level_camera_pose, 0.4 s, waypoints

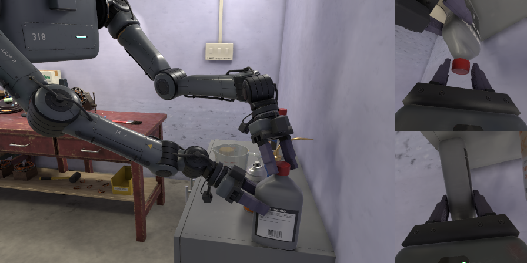R 175 406 643, 87 42 -25, 28 0 96, 56. L 210 301 633, 25 82 -51, 90 0 43, 51. Base. Camera 520, 0 32 95, 100 -1 0
R544601411587542475528500596056 L552575408525582449590500543051 B500500500

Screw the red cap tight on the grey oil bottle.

R544601411587542475528500596045 L552575408552582477542500591051
